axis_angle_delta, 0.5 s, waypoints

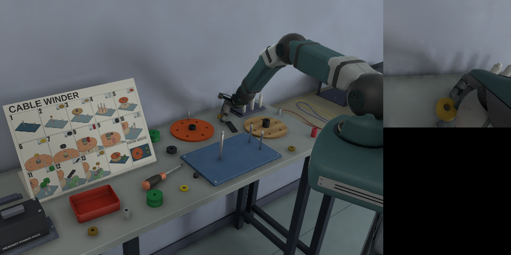R 652 -430 -2, 36 16 -92, 41 -91 0, 30, tips 16 16 107, 16 79 108, 6 44 74. Base. Camera 41 937 787, 42 -76 -49, -86 -50 3

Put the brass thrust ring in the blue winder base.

position: -0.1 0.0 -0.3; rotation: 0.56 0.11 -0.82 0.5; gripper: 2.3; thumb: 0.0 0.5 0.0; index: 0.1 -0.6 0.0; middle: 0.0 0.0 0.1
